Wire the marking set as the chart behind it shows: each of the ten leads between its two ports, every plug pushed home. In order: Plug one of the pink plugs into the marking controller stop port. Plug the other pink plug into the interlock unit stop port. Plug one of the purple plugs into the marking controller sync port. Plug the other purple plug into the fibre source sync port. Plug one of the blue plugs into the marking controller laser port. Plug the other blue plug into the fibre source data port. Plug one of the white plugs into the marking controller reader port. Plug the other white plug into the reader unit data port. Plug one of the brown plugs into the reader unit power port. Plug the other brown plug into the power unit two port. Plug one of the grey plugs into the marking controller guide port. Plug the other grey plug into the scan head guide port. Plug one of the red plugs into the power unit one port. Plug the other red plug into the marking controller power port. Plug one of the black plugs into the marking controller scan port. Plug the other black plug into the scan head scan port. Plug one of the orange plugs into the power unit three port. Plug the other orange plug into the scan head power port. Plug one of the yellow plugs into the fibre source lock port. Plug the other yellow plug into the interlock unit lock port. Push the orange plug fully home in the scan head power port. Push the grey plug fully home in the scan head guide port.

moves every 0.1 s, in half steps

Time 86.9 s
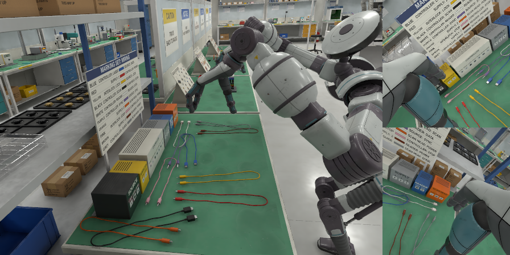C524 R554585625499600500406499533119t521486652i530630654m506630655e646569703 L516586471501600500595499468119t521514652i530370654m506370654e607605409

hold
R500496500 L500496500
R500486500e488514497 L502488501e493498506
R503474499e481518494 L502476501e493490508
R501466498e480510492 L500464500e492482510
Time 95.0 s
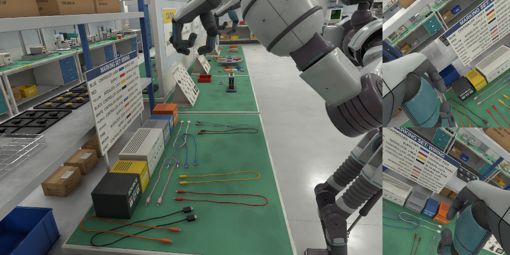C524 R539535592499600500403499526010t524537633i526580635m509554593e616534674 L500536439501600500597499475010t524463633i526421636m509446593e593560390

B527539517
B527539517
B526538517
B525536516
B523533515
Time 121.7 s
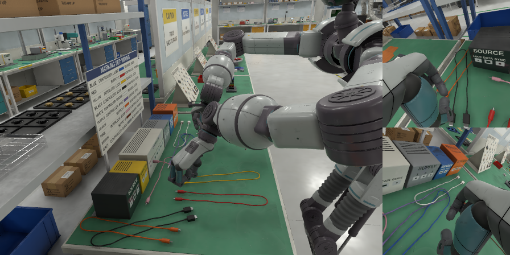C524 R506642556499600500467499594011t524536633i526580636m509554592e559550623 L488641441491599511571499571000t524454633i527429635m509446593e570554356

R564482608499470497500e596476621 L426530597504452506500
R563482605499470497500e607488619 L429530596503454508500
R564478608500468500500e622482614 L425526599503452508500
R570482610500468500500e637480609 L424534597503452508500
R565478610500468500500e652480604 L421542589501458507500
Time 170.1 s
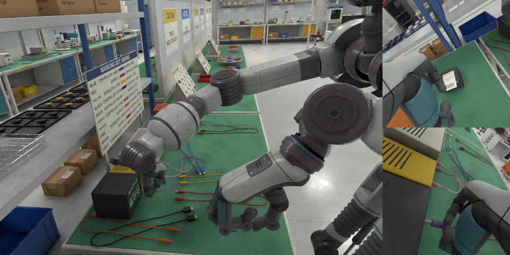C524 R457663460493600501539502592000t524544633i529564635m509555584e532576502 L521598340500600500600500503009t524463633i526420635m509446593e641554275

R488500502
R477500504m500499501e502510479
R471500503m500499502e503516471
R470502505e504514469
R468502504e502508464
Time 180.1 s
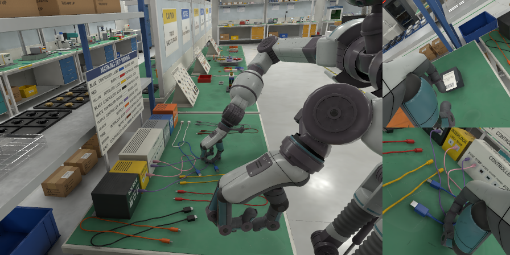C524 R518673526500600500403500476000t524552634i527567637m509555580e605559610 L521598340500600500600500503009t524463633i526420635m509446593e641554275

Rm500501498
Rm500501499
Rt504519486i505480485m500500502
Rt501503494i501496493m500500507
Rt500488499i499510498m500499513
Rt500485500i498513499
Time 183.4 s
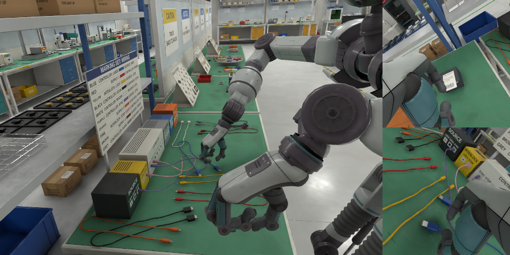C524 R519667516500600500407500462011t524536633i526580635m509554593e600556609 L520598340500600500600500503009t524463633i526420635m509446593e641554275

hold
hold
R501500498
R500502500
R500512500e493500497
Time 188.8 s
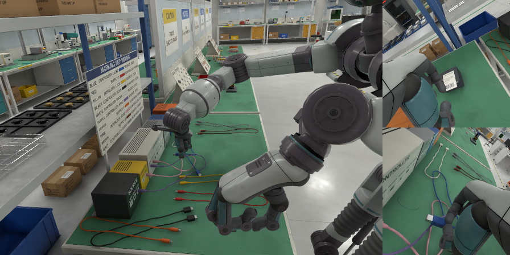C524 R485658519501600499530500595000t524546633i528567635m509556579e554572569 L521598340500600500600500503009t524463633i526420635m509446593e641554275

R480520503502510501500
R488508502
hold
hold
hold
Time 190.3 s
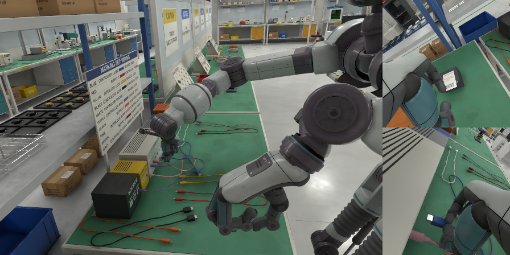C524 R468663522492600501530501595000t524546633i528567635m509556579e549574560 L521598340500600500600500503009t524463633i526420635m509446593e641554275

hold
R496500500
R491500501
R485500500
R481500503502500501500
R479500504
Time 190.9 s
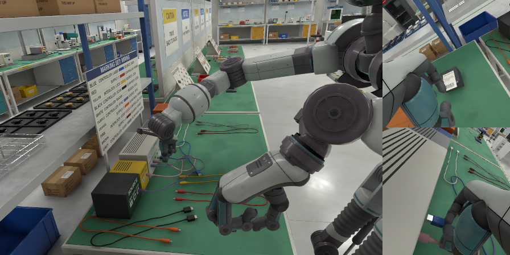C524 R465663522492600501530501595000t524546633i528567635m509556579e548575558 L521598340500600500600500503009t524463633i526420635m509446593e641554275

R481500503
R487500501
R491502501
hold
R496500500
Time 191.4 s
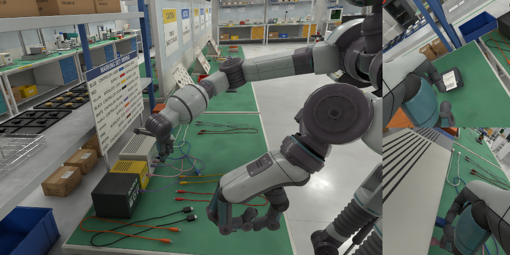C524 R463663523492600502530501595000t524546632i528567635m509556579e547575557 L521598340500600500600500503009t524463633i526420635m509446593e641554275

hold
hold
R488502502t502507497i501493497
R477502504t503513494i503487493m500499501
R470500505t504519490i504482489
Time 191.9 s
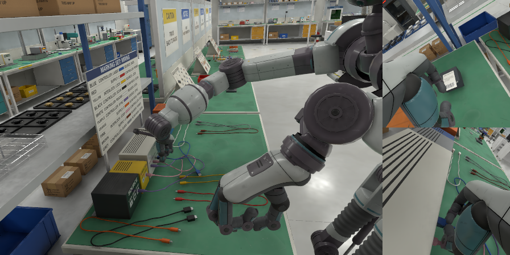C524 R462663523492600502530501595000t522547632i528567635m509556579e547575556 L521598340500600500600500503009t524463633i526420635m509446593e641554275

R468500504
R475506503t505518490i504481488m500501499
hold
R482506501i504481488
Rt506514493i504482490
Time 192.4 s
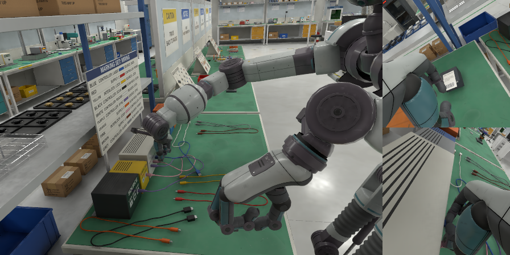C524 R460663523491600502531501595000t521550631i527568636m509556579e546575554 L521597340500600500600500503009t524463633i526420635m509446593e641554275

R484506502t505511494i503485491m500499501
R493506501t505509496i503487493m500499502e497492497
R503506499t504506497i502489495m500499503
Rt503504498i500492496m500499504
R496506500
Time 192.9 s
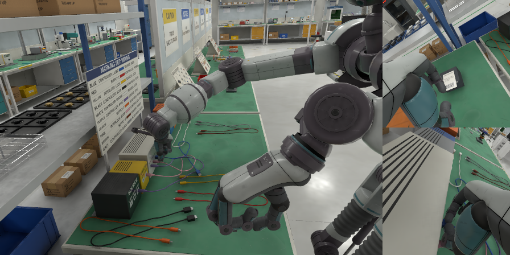C524 R460663523491600501531502595000t522549632i528568636m509554583e546574555 L521598340500600500600500503009t524463633i526420635m509446593e641554275

Rt502502499i500494497m500500503
Rt502502500m500500503
R499504497t502502500i500495498m500500503
R501496496t502499500i500499498m500500504
R508484497t502493501i499506499m500500505
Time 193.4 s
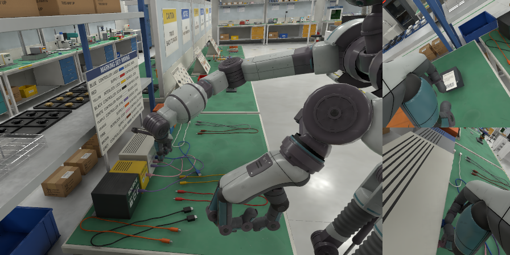C524 R460662523491600501530502595000t523548633i527568636m509554587e546574556 L521598340500600500600500503009t524463633i526420635m509446593e641554275

R521464496501500496500t501489502i498511499m500500503
R539446494500498496500t500490500i498512500m500500503
R567450490499490491500i499507500m500500503e522470548
R589466488500478489500e530472555
R581482487500456489500e534472559
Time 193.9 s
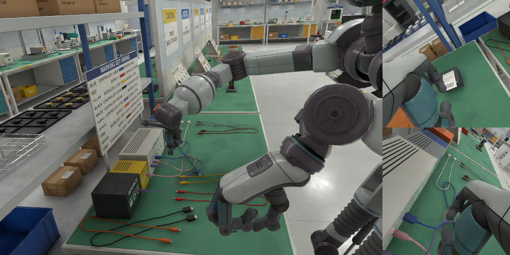C524 R476652520496600501519500598010t524537633i526580635m509554593e551568565 L521598340500600500600500503009t524463633i526420635m509446593e641554275

R561492488499438493500e537470558
R546502488500428494500e537472554
R536500491500426496500e539472552
R530502490499426497500e541472553
R526504493498426499500e547474555
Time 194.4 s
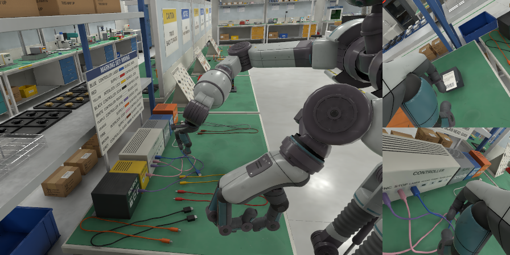C524 R486651518500600501462499593010t524537633i526580635m509554593e560561579 L521598340500600500600500503009t524463633i526420635m509446593e641554275

R523504492497426501500e549476554
R520500493497426501500e554478554
R522504494498426499500e556482553
R520504493497426501500e560484550
R518510492497426501500e560486548
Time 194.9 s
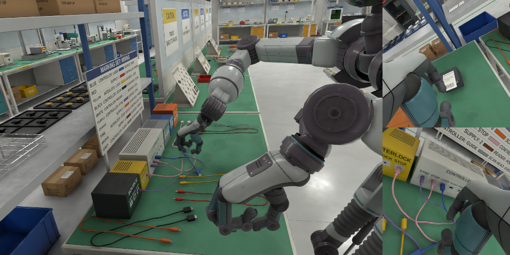C524 R491653516500600501413499549010t524537633i526580635m509554593e573555592 L521598340500600500600500503009t524463633i526420635m509446593e641554275

R518512492497426501500e556486542
R518518492497426501500e552488538
R518522492496426500500e544488531
R516540492496430499500e529494520
R514552493496440499500e510498506
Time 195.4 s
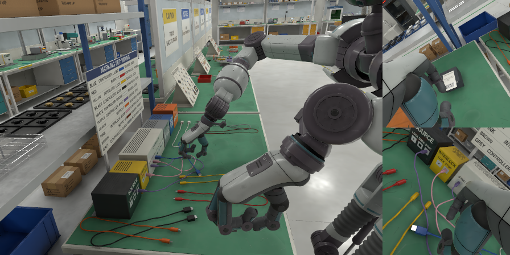C524 R496658513499600501401500485010t524537633i526580635m509554593e584552600 L521598340500600500600500503009t524463633i526420635m509446593e641554275

R509556495498462499500e498510499
R501546498497484501500e495518496
R500530500
hold
hold
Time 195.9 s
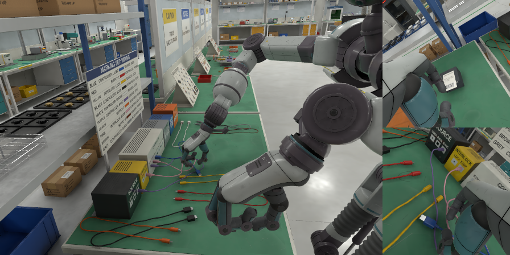C524 R497667512499600500405499468010t524537633i526580635m509554593e583554599 L521598340500600500600500503009t524463633i526420635m509446593e641554275

hold
R499506502500498500500t500502500i500498500
R501514503501496498500t500503499i500498499
R501520503t501508497i501493497m500500497
R501522503500498500500t500501500i500499500m499500500
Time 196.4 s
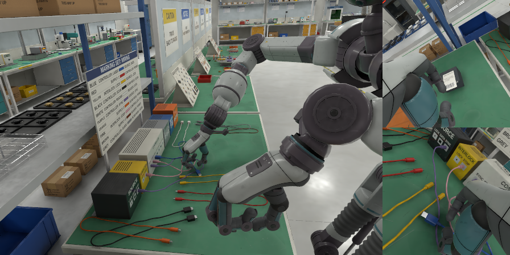C524 R498670513500600500406500466006t524540632i526577634m509554592e583555599 L521598340500600500600500503009t524463633i526420635m509446593e641554275

R502524501500498500500t501504499i501495499m500500498
R501520498t499497502i499502502m500500502
R502512490
R506506485
R505500487
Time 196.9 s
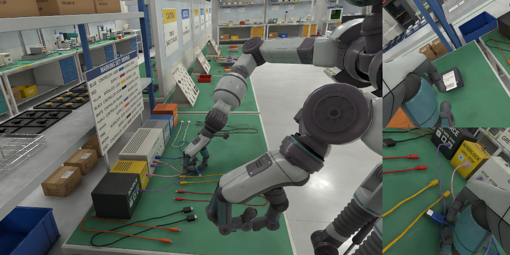C524 R498674511500600500406500465006t524540633i526577635m509554593e582558598 L521598340500600500600500503009t524463633i526420635m509446593e641554275

R504502491i500501500
hold
Rt501499500
hold
hold
R500498500t501500501
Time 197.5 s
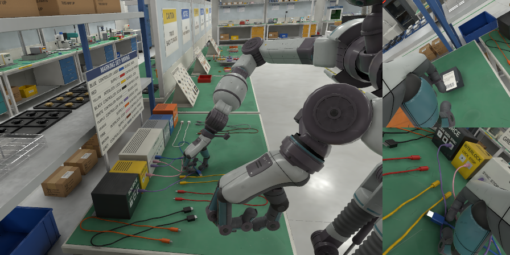C524 R499674510500600500406500465006t524539633i526577635m509554593e582559598 L521598340500600500600500503009t524463633i526420635m509446593e641554275

R501496498
R501496496
R503498493
hold
hold
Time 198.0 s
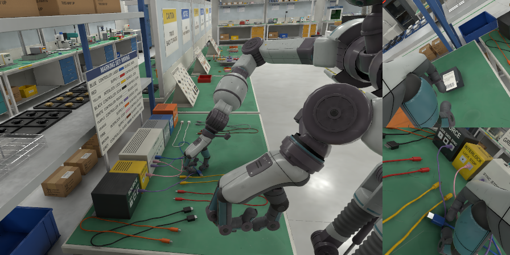C524 R499673509500600500406500465007t525539634i526577635m509554593e581559598 L521598340500600500600500503009t524463633i526420635m509446593e641554275

Rt499500500
hold
Rt500502500i500498500
Rt500505500i500495500
hold
Rt500504500i501495500
Rt500503500i501495500
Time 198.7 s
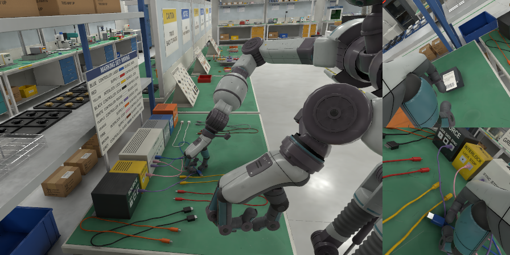C524 R499673509500600500406500465000t524544634i527572635m509554593e581559598 L521598340500600500600500503009t524463633i526420635m509446593e641554275

Rt500503500i501495500
Rt500504500i500495500
Rt500504500i500495500
Rt500500499i500499499
Rt501503498i501497498m500500499
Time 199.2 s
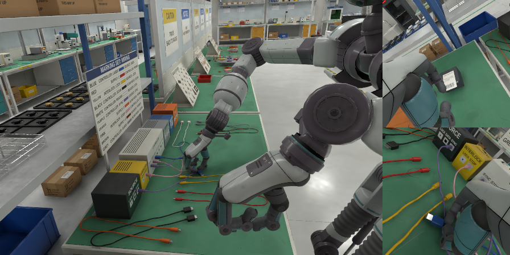C524 R499673509500600500406500465000t524546634i527567636m509554593e581559598 L521598340500600500600500503009t524463633i526420635m509446593e641554275

R500500500t501504497i501495497m500500496
R500494500
R500484500m500500496
R500468500m500500496e503476503
R499452497500502500500e504466506
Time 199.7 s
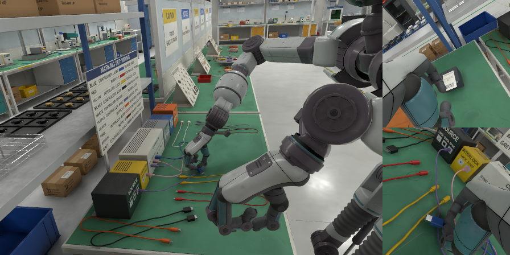C524 R499670509500600500406500465000t524547633i528566635m509554588e582557598 L521598340500600500600500503009t524463633i526420635m509446593e641554275

R496436490500512500500m500500497e501470503
R493434475500526500500e493480497
R487444458500542500500e470498479
R483464446500556500500e446516459
R480484438500562500500e426530442
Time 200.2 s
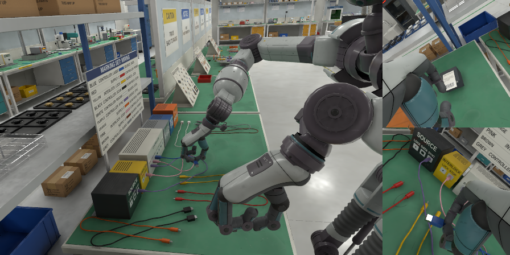C524 R497656502500600499400500493000t524547633i528566635m509554585e577554595 L521598340500600500600500503009t524463633i526420635m509446593e641554275

R478492437502564501500e417532428
R480498438503564499500e413534417
R480496436502564501500e414530407
R483500435502564501500e417534402
R481498434502564501500e423534396
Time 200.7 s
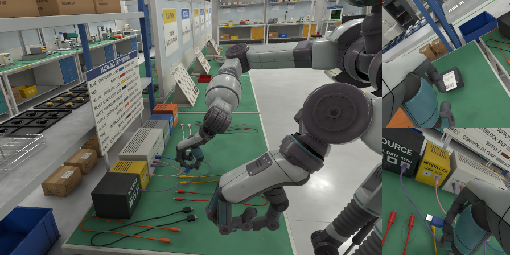C524 R491654484499600499415500553000t524547633i528566635m509554585e557562575 L521598340500600500600500503009t524463633i526420635m509446593e641554275

R480500436503564499500e429538392
R479498435503564499500e436538390
R479502433503564499500e445542390
R479500433503564499500e451536387
R479498433503564499500e450504383
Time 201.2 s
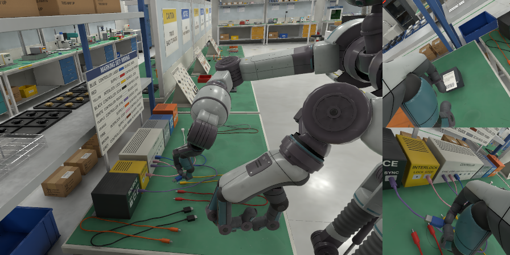C524 R486654470499600500452500588000t524547633i528566635m509554585e542571548 L521598340500600500600500503009t524463633i526420635m509446593e641554275

R481502434503562499500e451480381
R477496435503562499500e462488386
R476498436501564498500e478530394
R473504439500562500500e488552400
R470514447502556501500e494546403
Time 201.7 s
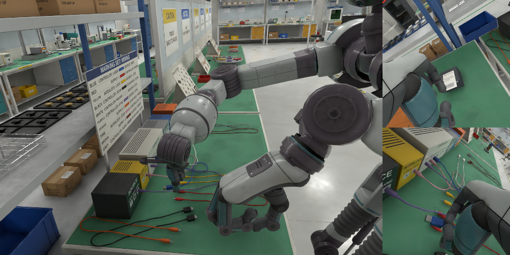C524 R480654452500600500512500599000t524547633i528566635m509554585e534575520 L521598340500600500600500503009t524463633i526420635m509446593e641554275

R464522460502544501500e497530412
R464528472500532500500
R471528486500516500500
R482518497
R490508503499500502500
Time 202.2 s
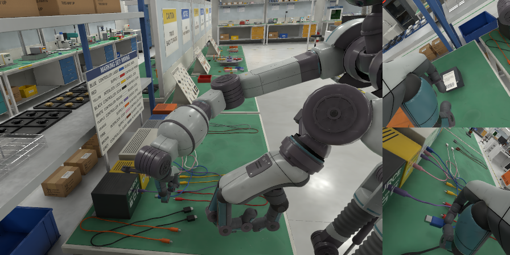C524 R472660447501600501532499595000t524547633i528566635m509554585e534580503 L521598340500600500600500503009t524463633i526420635m509446593e641554275

R497502501499500502500
R500500500
hold
R498502499
R488502502499500502500
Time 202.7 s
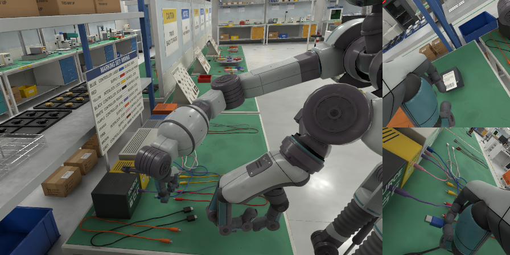C524 R472660447500600501532499595000t524547633i528566635m509554585e534581503 L521598340500600500600500503009t524463633i526420635m509446593e641554275

R479504504500500504500
R465508507501500507500
R454510507501500507500
R451510508501500507500
R458508507500498506500
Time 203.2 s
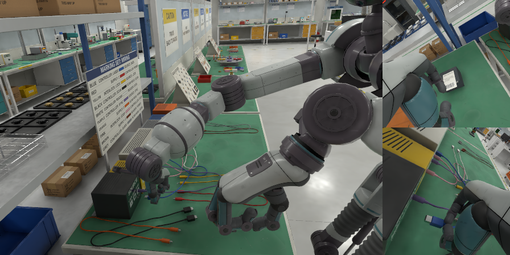C524 R461662449495600501532500595000t524547633i528566635m509554585e534581498 L521598340500600500600500503009t524463633i526420635m509446593e641554275

R472506506500498506500
R483504506500500504500
R490502503
hold
hold
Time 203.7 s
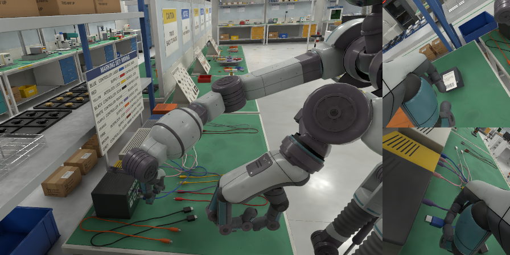C524 R458663450493600501531501595000t524547633i528566635m509554585e534581496 L521598340500600500600500503009t524463633i526420635m509446593e641554275

hold
hold
R497498501
R493498501e497492492
R484498502501500503500e496490488
R480500503
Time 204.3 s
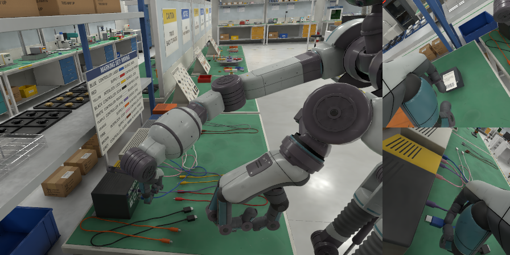C524 R456662450492600502531501595000t524547633i528566635m509554585e533579495 L521598340500600500600500503009t524463633i526420635m509446593e641554275

R480500503
R481500503
R486500503
R491500501
hold
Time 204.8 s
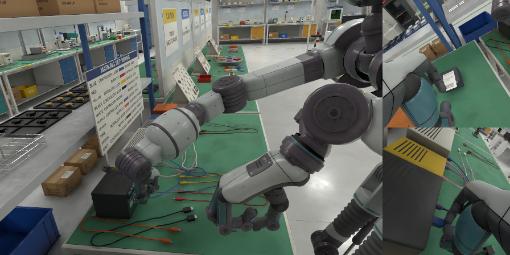C524 R452662451492600502531501595000t524547633i528566635m509554585e534579491 L521598340500600500600500503009t524463633i526420635m509446593e641554275

hold
hold
R490502503
R486502503m500500502
R481500503
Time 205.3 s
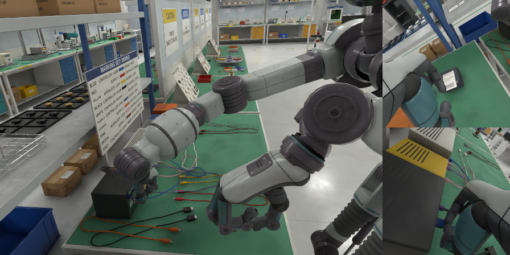C524 R450662451492600502531501595000t523547633i528566635m509554586e534579489 L521598340500600500600500503009t524463633i526420635m509446593e641554275

R481500503m500500503
R480500503t502504499
R479502504
R484502502t502505498i501495498
R485504505
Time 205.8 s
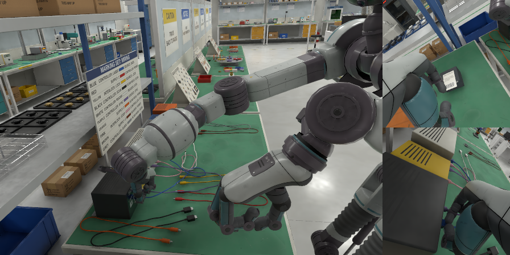C524 R449662451491600502531501595000t522549633i527568636m509554588e534579485 L521597340500600500600500503009t524463633i526420635m509446593e641554275

Rt503505498i501493497m500500499
hold
R487504506t503506497i502491496m500500498
R496504505
R506504502t503507496i502490495
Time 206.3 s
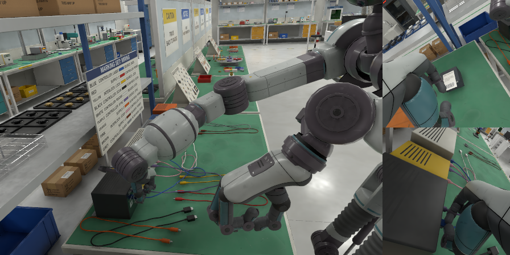C524 R449662451491600502531501595000t523548633i528567636m509554586e534579486 L521598340500600500600500503009t524463633i526420635m509446593e641554275

hold
Rt502509496i501490495m500500499
R502502501t503510495
hold
Rt502511495i502490494m500500499
Rt502506496i501496496m500500501
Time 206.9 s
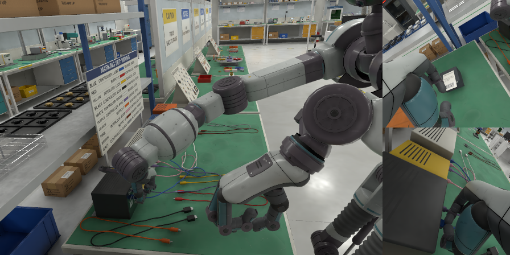C524 R449662451491600502531501595000t523547633i528566636m509554585e534579488 L521598340500600500600500503009t524463633i526420635m509446593e641554275

Rt501497499i499506498m500499504
Rt501490501i498513500m500500507
Rt501488502i498514501m500500506
Rt500490501i498514502m500500503
Rt500497499i499510501m500500502
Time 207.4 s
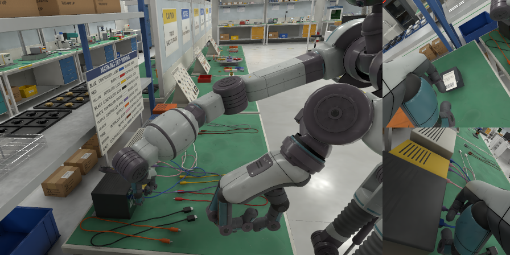C524 R449662451492600502531501595009t524537634i526578635m509554592e534580487 L521598340500600500600500503009t524463633i526420635m509446593e641554275

Rt500500499i499507501
R499498502
R504490501
R508480501i500502501
R522462498499500497500i500499501e491476537
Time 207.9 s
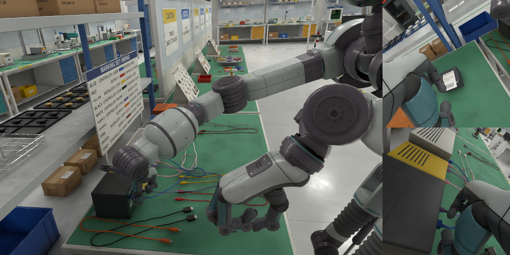C524 R450660451491600502531501595013t524536633i525585636m509554593e534579490 L521598340500600500600500503009t524463633i526420635m509446593e641554275

R543448496500500496500i501496500e490470552
R573448495499498493500i500495499e493476575
R598456503498494488500e495462588
R602460535498484488500e493420607
R592458572499474491500e499394625
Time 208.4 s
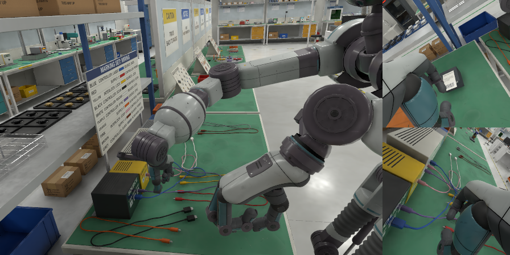C524 R469649453496600501526500597010t524536633i526580635m509554593e531567510 L521598340500600500600500503009t524463633i526420635m509446593e641554275

R581458598499470493500e514408637
R573460607499466493500e525414635
R567456611500466496500e535408628
R567454611501466496500e545416624
R568456609501464496500e557434626
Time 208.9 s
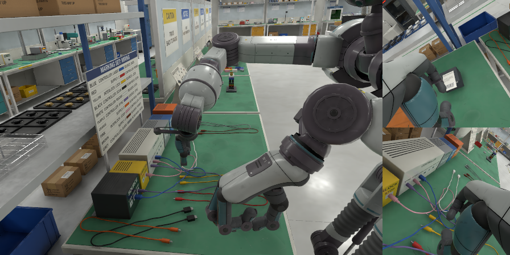C524 R487639477498600500500500600010t524536633i526580635m509554593e538544544 L521598340500600500600500503009t524463633i526420635m509446593e641554275

R566456609501464498500e568444626
R566458609499466497500e578450626
R566458609499466497500e589454622
R562460603501466498500e598474621
R560462597501468498500
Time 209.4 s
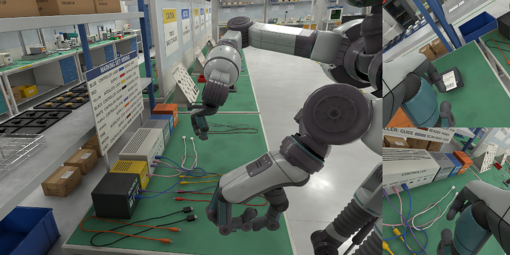C524 R506627507499600500465500594010t524537633i526580635m509554593e560532577 L521598340500600500600500503009t524463633i526420635m509446593e641554275

R560462597501468498500
R562458603500468500500e636480607
R563458605500468500500e654486605
R562460603500468500500e666500597
R557464600500468500500e673514585
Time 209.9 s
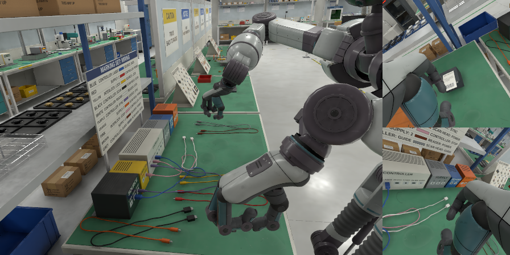C524 R522617533499600500439500579010t524537633i526580635m509554593e596529605 L521598340500600500600500503009t524463633i526420635m509446593e641554275

R547464599500470500500
R540464598500470500500
R539464600500470500500
R544464600500470500500
R552466596500472500500
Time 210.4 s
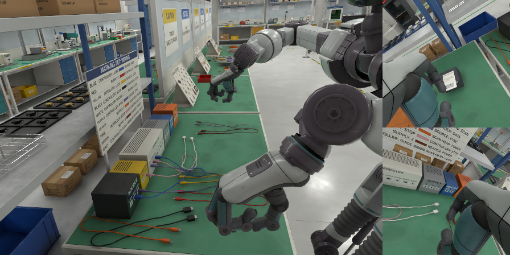C524 R532608556499600500421500562010t524537633i526580635m509554593e642542619 L521598340500600500600500503009t524463633i526420635m509446593e641554275

R559466589500472500500
R566466583500472500500
R571464580500470500500e649568474
R567466574500472500500e625552468
R550474557501478498500e581534475
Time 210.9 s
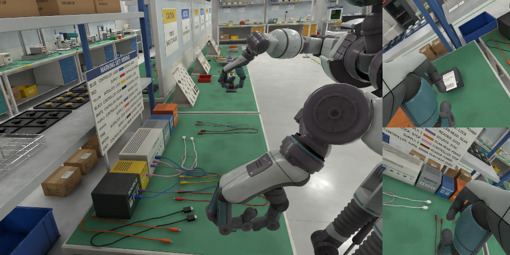C524 R550598580499600499407499537010t524537633i526580635m509554593e681560614 L521598340500600500600500503009t524463633i526420635m509446593e641554275

R526486536501486498500
R507494516
hold
hold
R500500500
